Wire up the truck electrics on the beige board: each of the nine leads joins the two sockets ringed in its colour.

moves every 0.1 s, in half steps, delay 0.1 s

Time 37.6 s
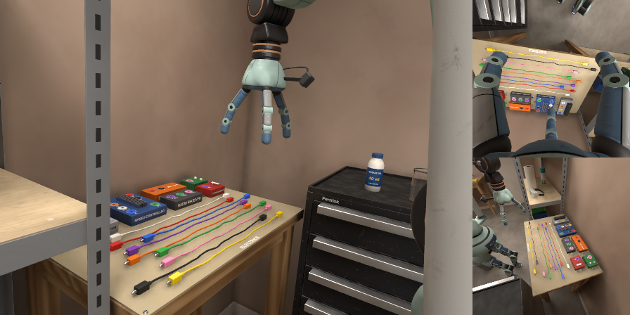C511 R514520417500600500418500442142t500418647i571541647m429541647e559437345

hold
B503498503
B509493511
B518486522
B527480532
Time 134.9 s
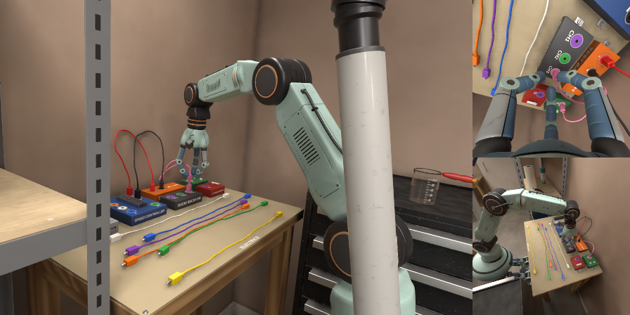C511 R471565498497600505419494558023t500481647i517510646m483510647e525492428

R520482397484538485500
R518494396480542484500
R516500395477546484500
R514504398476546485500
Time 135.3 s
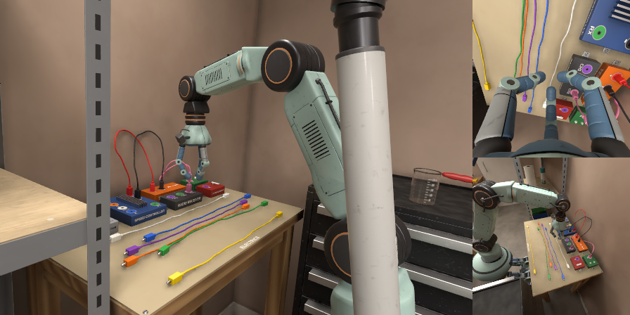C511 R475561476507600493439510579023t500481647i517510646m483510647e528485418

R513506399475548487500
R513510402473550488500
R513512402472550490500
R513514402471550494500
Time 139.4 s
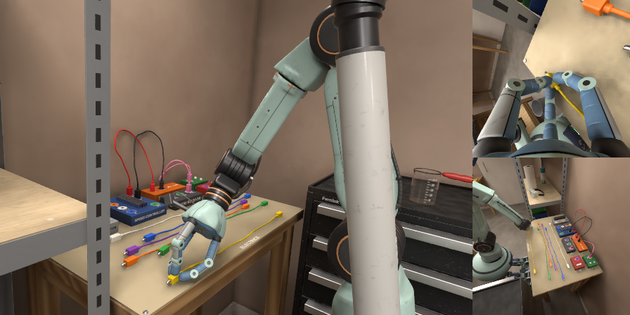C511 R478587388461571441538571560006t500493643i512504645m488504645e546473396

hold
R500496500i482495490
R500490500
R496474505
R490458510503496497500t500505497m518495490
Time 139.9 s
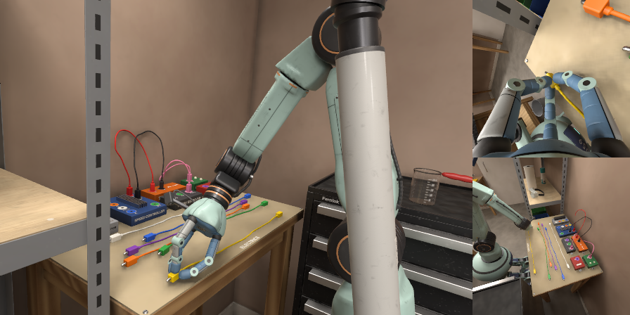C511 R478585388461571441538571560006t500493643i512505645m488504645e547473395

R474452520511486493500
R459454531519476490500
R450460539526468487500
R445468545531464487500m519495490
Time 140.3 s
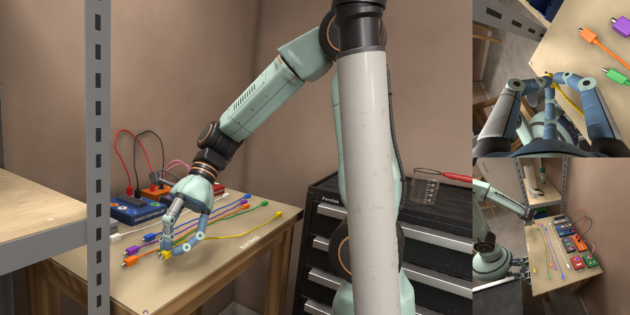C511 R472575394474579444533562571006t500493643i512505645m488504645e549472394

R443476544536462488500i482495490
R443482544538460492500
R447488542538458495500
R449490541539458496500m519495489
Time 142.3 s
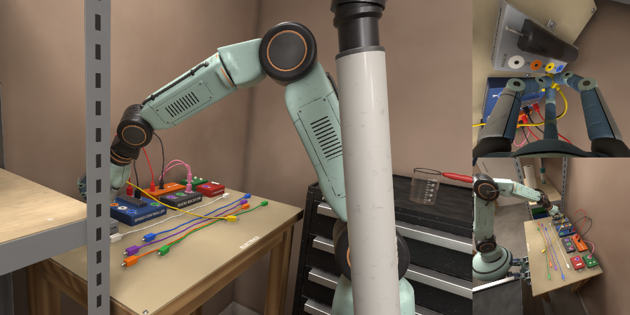C511 R415571442448578534434438542006t500493643i512505645m488505645e523482401

R481506513
R492502506m521496488
Rt500508496i483492490m518492490
R502500501
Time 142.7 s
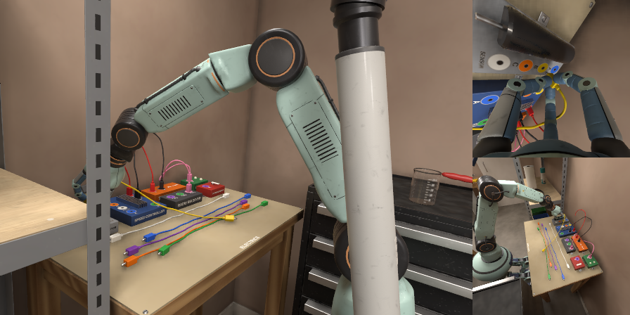C511 R411573445447578534435437542006t500493643i512505645m488505645e519485402

hold
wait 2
R500500500
R499502502
R496508502501500496500
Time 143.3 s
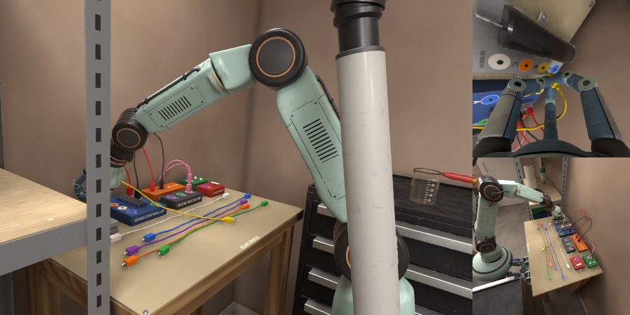C511 R411573445447578534435437542006t500494643i512505645m488504645e519485402

R496512502504500493500
R497514500
R500512500
R500510500
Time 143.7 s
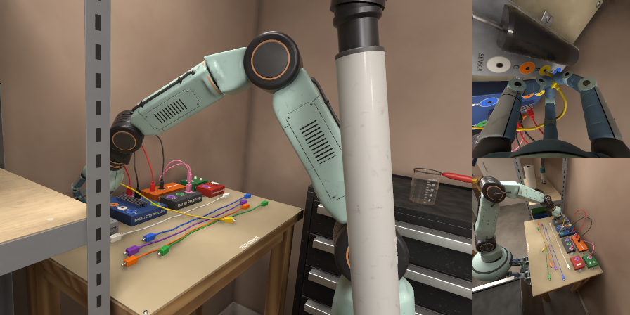C511 R410575445450579535433438541006t500494643i512505645m488504645e517486403

R500510500
R500508500
R500508500
R499512502
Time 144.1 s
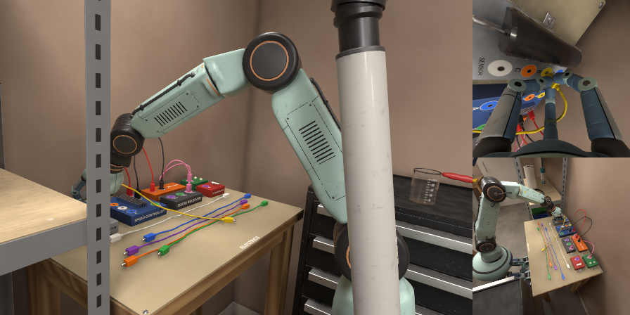C511 R410577445449579535433438541006t500494643i512505645m488504645e517486403

R497512500
R497512500
hold
hold
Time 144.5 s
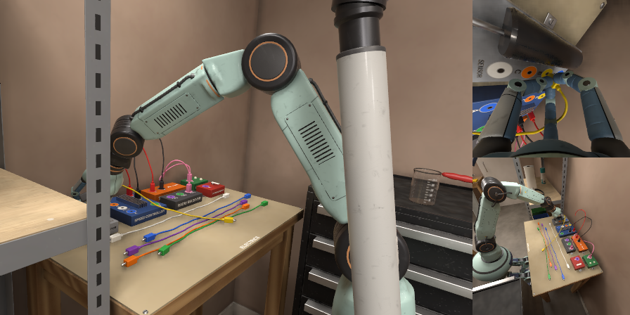C511 R410577445449578536433438541005t500494643i512505645m488505645e516487403

R500504500
R500500500500500500500t500502499i488495494m513495493
Rt500492502i498501499m502501498
Rt500486503i505505501m495505501
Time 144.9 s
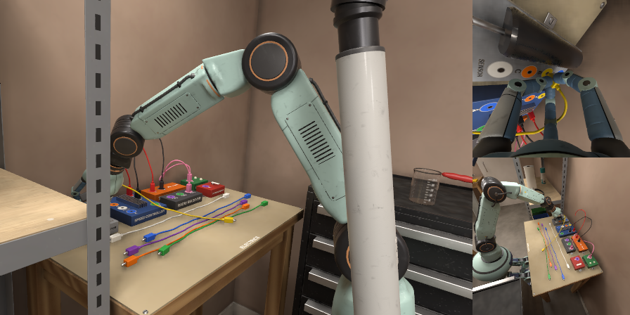C511 R410577445449578536433438541006t500493643i513505645m488505645e516486403

Rt500486503i506506501m494506501
Rm495506501
Rt500497501m497503501
R499498502498500499500m499501500
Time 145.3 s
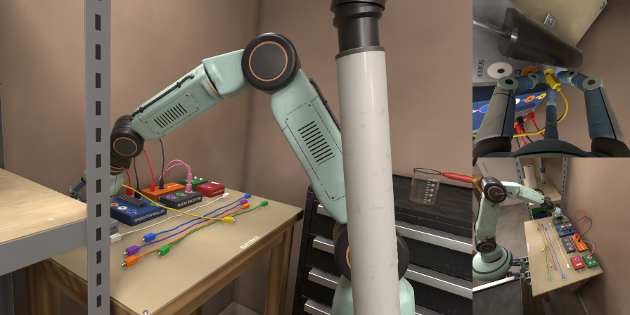C511 R410577445449578536433438541026t500479646i518510646m482511646e516487403

R498488506490502487500i500500501
R495480509480502471500m500499500
R489478507469500459500
R485480506462500451500t500505500i495497500m504498500
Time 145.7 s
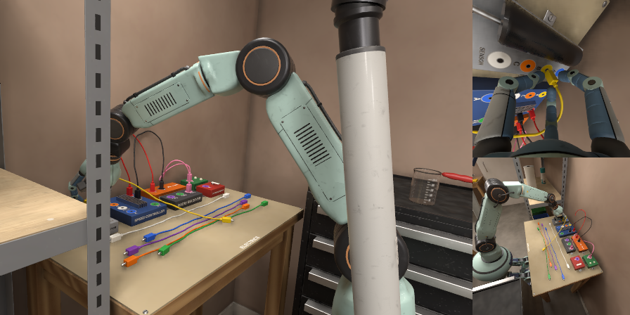C511 R410575446462588528426453547026t500479647i519511647m482510646e514489404

R485486506463500454500m504498500
R488494508471500463500t500505500i495497499m509495500
R495498506484500479500t500505500i495497499m504498500
R500500503495500491500t500505500i495497500m504498500
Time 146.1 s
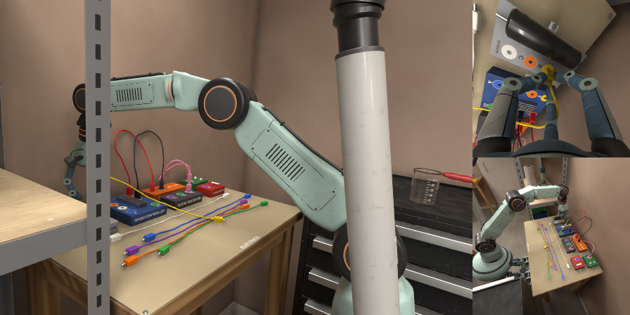C511 R408572447490599504416489554015t500484647i514508647m487507647e497506412

Rt500505500m500501500
R500502500t500504498i496498498m506497497
Rt500506497i493496496m509494496
Rm509494496
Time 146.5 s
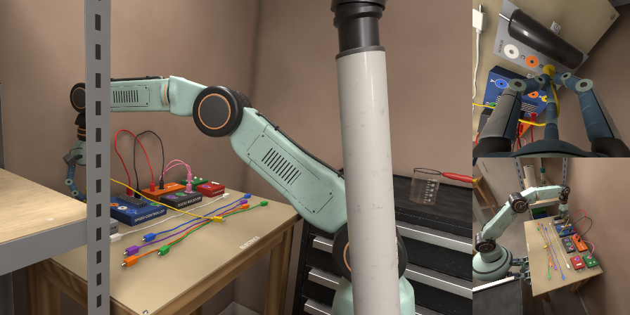C511 R408572447492600503416492554005t500490646i509505646m490506646e494510413

R501500498
R504500498
R504504498
R503506497
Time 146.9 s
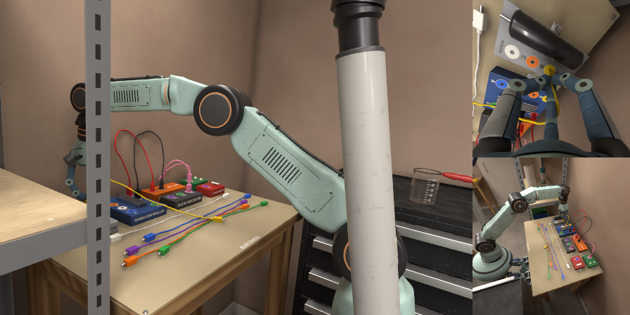C511 R409572446492600503416492554003t500491645i508504645m492505646e495510413

R501512498
R500518500
R497522500
R497528500
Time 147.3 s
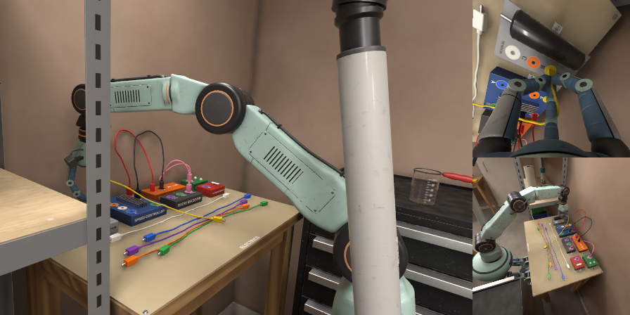C511 R409573446492600504416491554002t500491645i508504645m492505645e495509413

R497532500i495498498m507496497
R497530500t500505498i494497497m508495497
R498520499498500499500t500506497i492497496m509495496
R498512499t500507497i491496496
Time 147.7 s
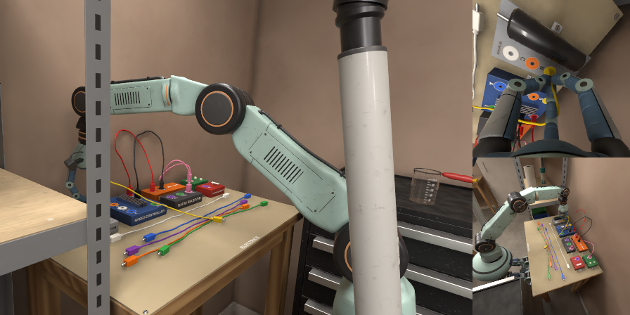C511 R409574447491600504416490554002t500491645i508504645m493505645e495509413

R501504498t500507496i490496495m511494494
R501496498i490495495m511493494
R500494500t500503498i494498497m506496496
R500492500t500495500i502502499m498501499
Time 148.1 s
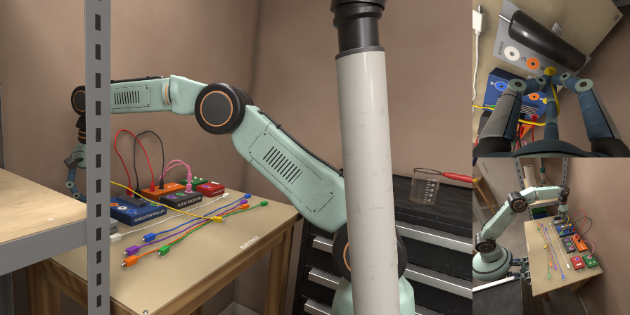C511 R409574446492600503416491554002t500492645i508504645m493505646e495509413

Rt500490501i508505501m492504501
Rt500489502i509506502m491505502
Rt500493502m490505502
Ri503502501m493504501
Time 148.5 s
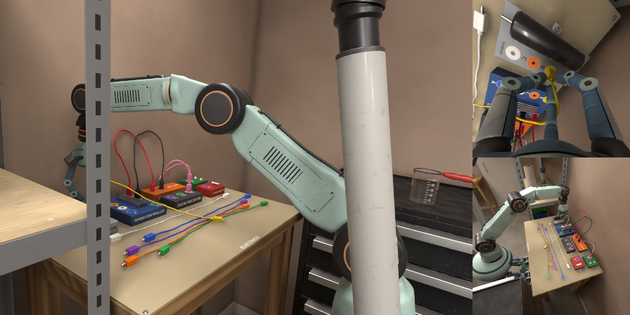C511 R409573446492600503416491554018t500482646i515508646m486508646e495509413

Rm495503500
Rm497503500
Rm498502500
Rm499501500
Rm500501500
R499496502m501500500
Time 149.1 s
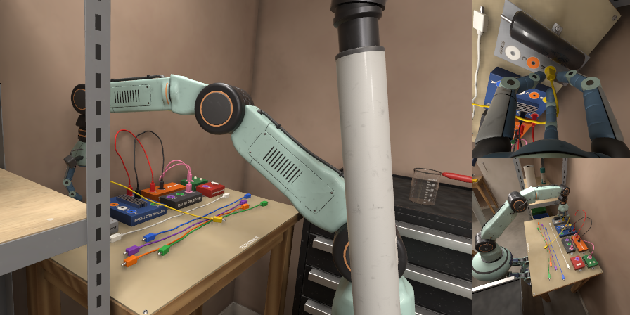C511 R409573446492600503416491554025t500480647i517509647m480511647e495509413

R500488500
R513472497m502500501
R528458494500498500500m502500501
R554450497495492493500
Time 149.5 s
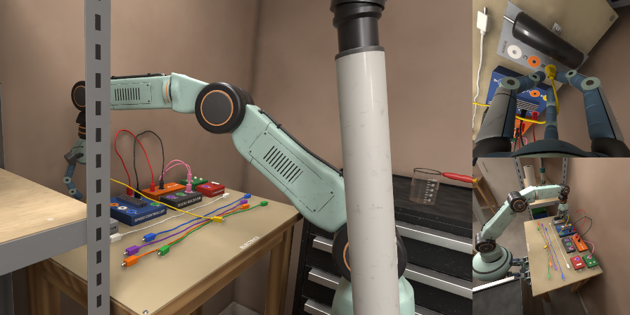C511 R410570446492600503416491554024t500480647i517509647m482511647e496508412

R574452504491486485500m501499500
R592460511489478476500
R603472517487472469500
R609484522486468463500
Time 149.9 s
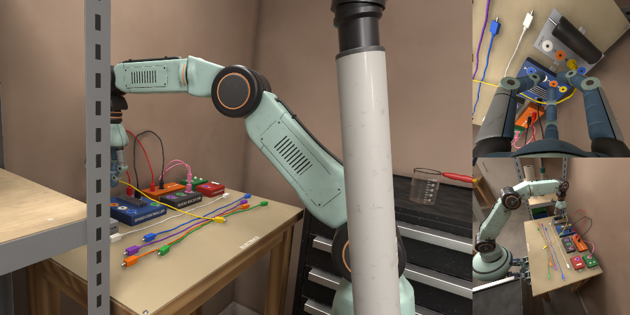C511 R425560447501600498411502546023t500480647i517509647m483510647e504499413

R608494523486466460500
R605500524487466459500
R606504525491464457500
R606508525496464458500
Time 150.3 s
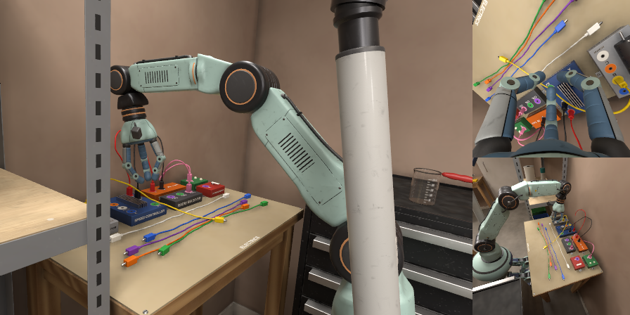C511 R449558451530595492407531521023t500480647i517509647m483510647e508497415

R605512524499466458500
R605518524499468460500
R602524521501470464500
R589530518503476471500
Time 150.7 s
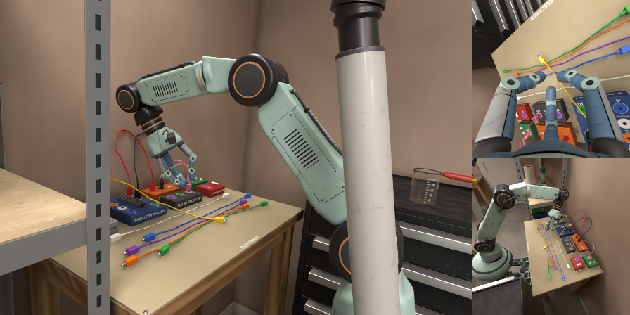C511 R476561457559580503420559496023t500480647i517509647m483510647e514492414

R573534515503482477500
R548532511503488487500
R526528506501494493500
R512518502
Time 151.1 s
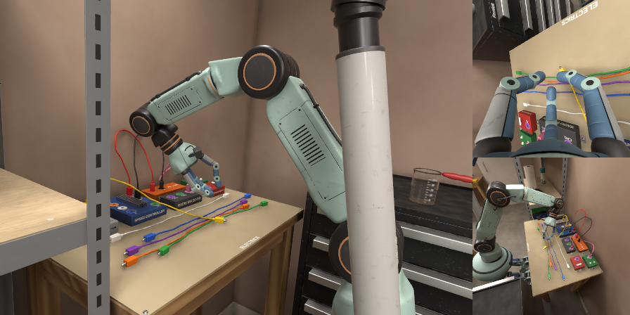C511 R489566460569572511429570488023t500480647i517509647m483510647e516490413

hold
hold
hold
hold
R485502506500506500500
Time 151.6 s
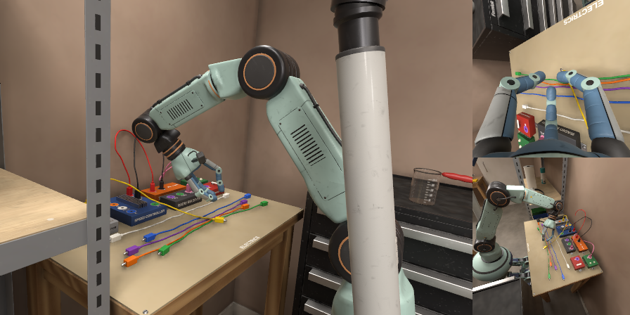C511 R491569461570571512430571488023t500480647i517509647m483510647e516490413

R471506513500514500500
R470520514500522500500
R476530514502528501500
R490538510500526500500
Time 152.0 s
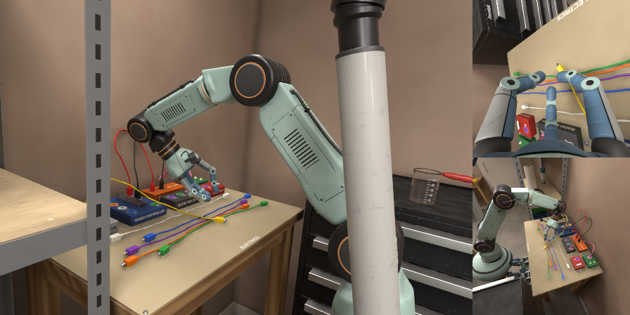C511 R486570462570571505429571495023t500480647i517509647m483510647e511495417

R502540504500520500500
R507532501
R508522499
hold
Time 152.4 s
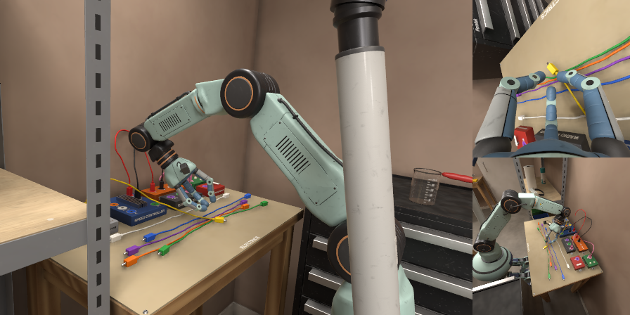C511 R485578463570571495429571505023t500480647i517509647m483510647e508500422

hold
R500500500
hold
hold
R513504500500502500500
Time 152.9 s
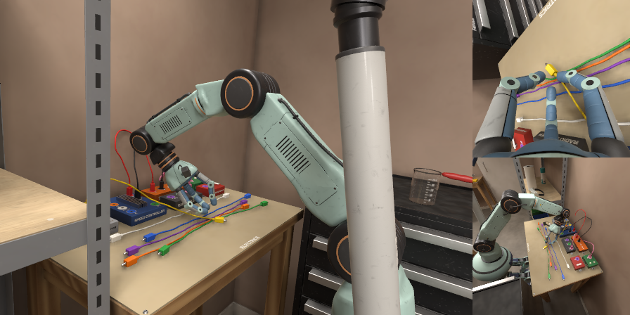C511 R486579463570571495429571505023t500480647i517509647m483510647e508500422

R527510499500504500500
R534514499500506500500
R534518499500506500500
R526522500
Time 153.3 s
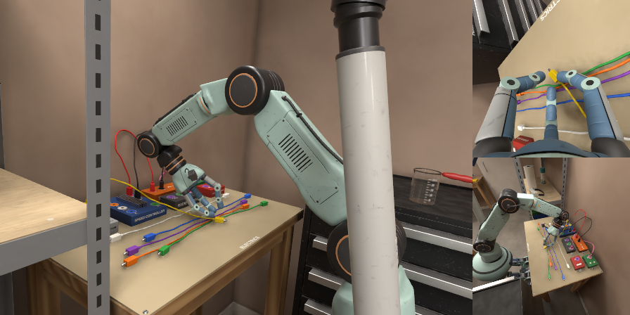C511 R492582463570571493430571508023t500480647i517509647m483510647e510499422

R517522498500502500500
R510518498
R504514501
R499508502
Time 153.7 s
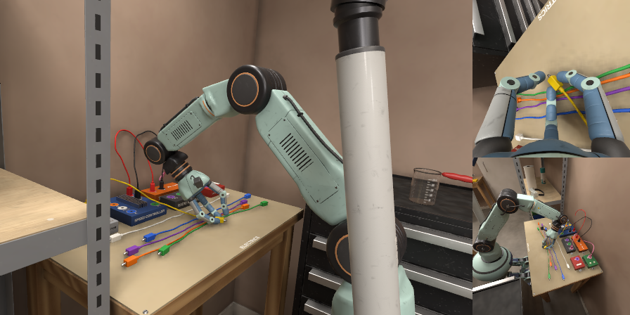C511 R495586463570571492430571508023t500480647i517509647m483510647e511498422

R494504501m500501500
R493504499
R492502501i500502500
Rm500504500
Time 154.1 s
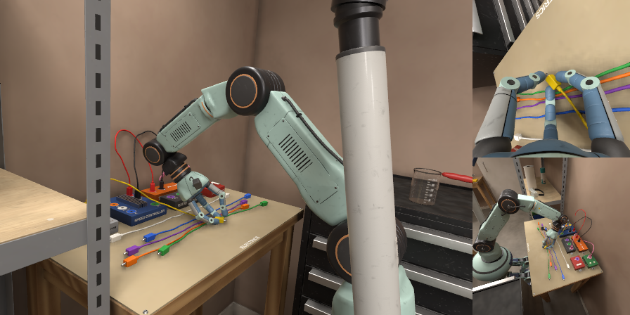C511 R494587463570571492430571509021t500480647i516507646m484507646e510499423

Ri501503501
R500502500t500506500i497500501m504501501
Rm504500501
R500504500i496499501
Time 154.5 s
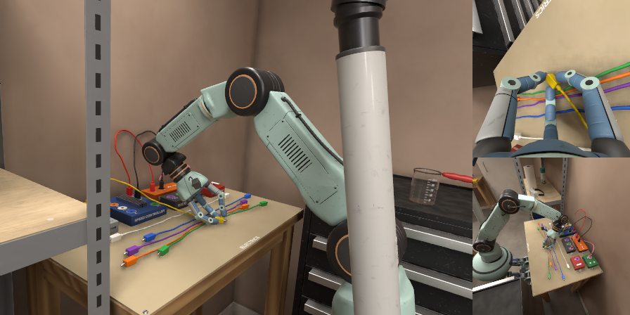C511 R494587463570571492430571509018t500483647i515507646m484507646e510499423

Rt500505498i494498498m506498498
Rt500506499i500502500m501502500
R500502500i500502500m501502500
Rt500501499i496500499m504500499
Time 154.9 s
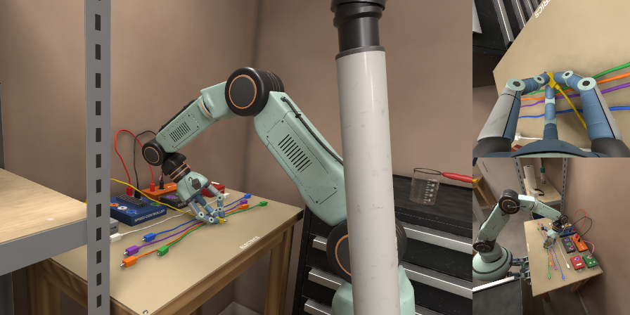C511 R494587463570571492430571509011t500489647i513506646m486505647e510499423

Rt500507496i488495495m512495495
Rt500512493i481491490m519491490
Rt500514493i480490488m521491488
Rt500513493
hold
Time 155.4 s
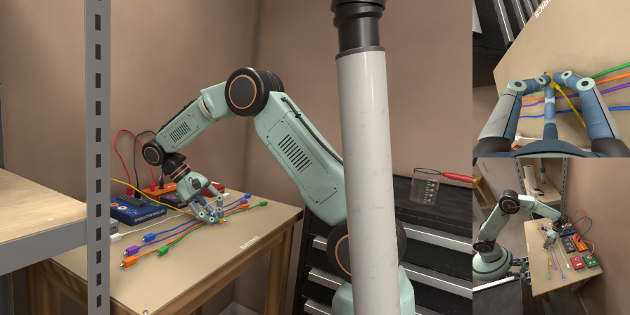C511 R494587463570571492430571509007t500491645i512504646m487504646e510499423

hold
R500498500
R497492500
R493474499
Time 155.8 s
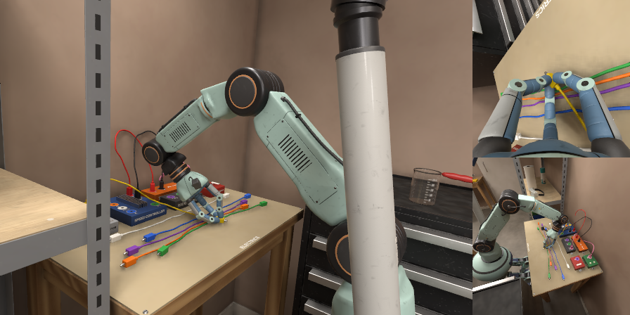C511 R494587463570571492430571508006t500493645i512504646m487504646e510499423

R484456497500502503500
R464448494503510515500
R445450491504516527500
R431458490506520536500
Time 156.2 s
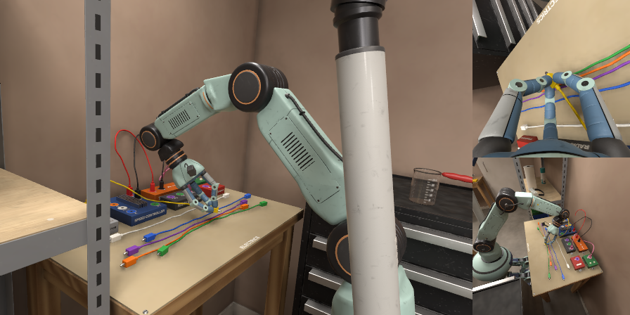C511 R488577462564576490425565513006t500493645i512505646m487504646e512497421

R422468488509526543500
R422476488513528544500
R422482488516528547500
R423488486519528546500
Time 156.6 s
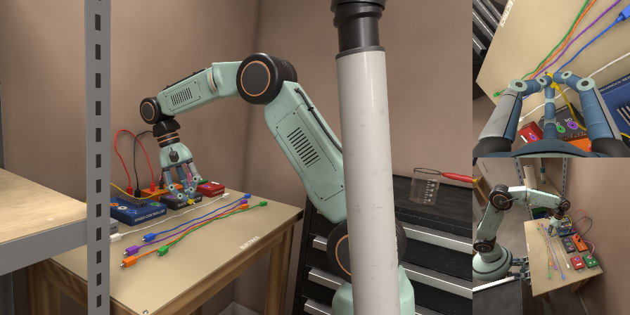C511 R470571460535593488413537533006t500493645i512505646m487504646e516492418

R425490485522528546500
R426492486523528545500
R426494486526530544500
R425496488529528544500
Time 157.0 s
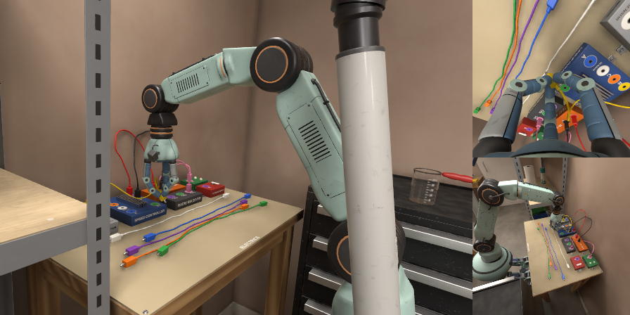C511 R453570457501600500416501554006t500493645i512505646m487504646e522486412

R425498488531528541500
R421500489534528538500
R417500491533528535500
R412504497533526532500
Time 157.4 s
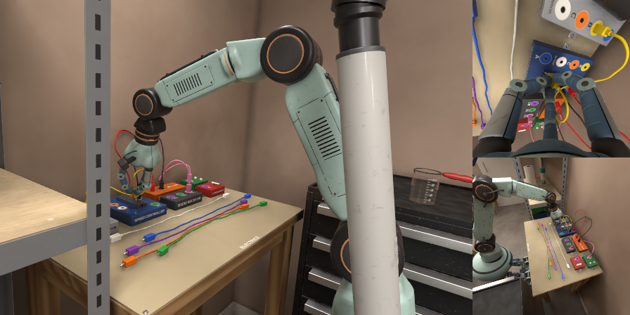C511 R435569456476593526434464566006t500493645i512505646m487504646e525482405

R412510506533522529500
R426516527527516524500
R446522544517512517500
R465520546509506508500
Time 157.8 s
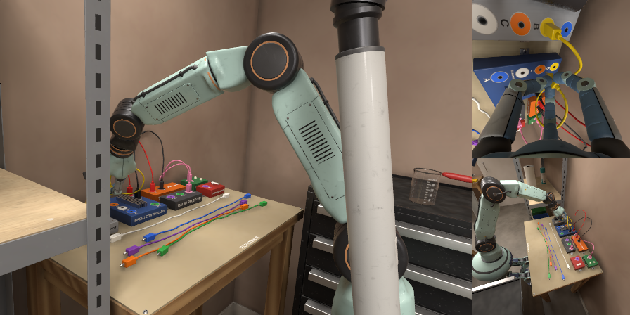C511 R418571460465580549453440565006t500493645i512505646m487504646e517486404

R477514535
R486508520
R494504511502500501500
hold
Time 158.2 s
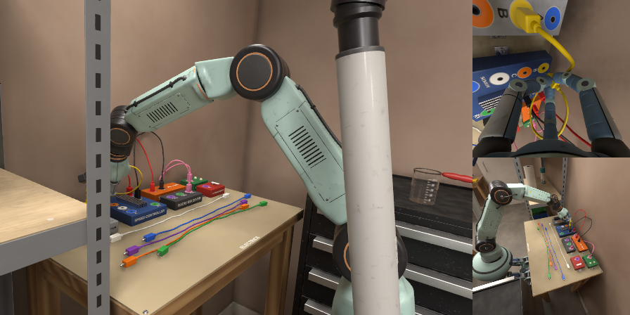C511 R413573467465578551456438564006t500493645i512505646m487504646e511491407

hold
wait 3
R500506497501500498500
R498510496501500496500
R498512496
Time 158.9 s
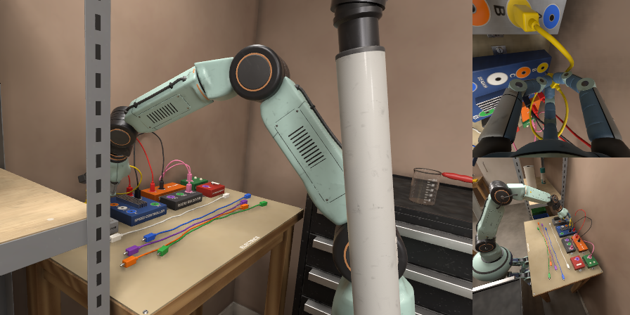C511 R413574467465578552456437564006t500493645i512505646m487504646e511491407

R498512499
R500510500
R500510500
R500510500
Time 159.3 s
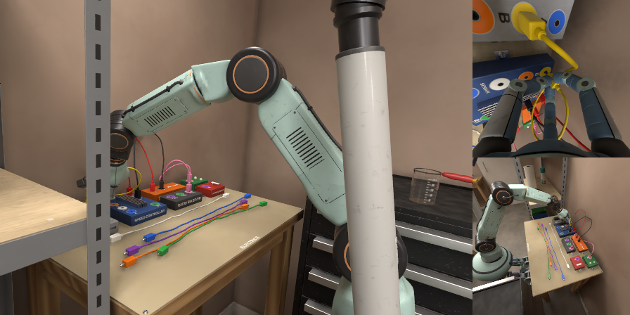C511 R413576466466578552455438564006t500493645i512505646m487504646e510492407

R500508500
R499510502
R499512502
R499512502
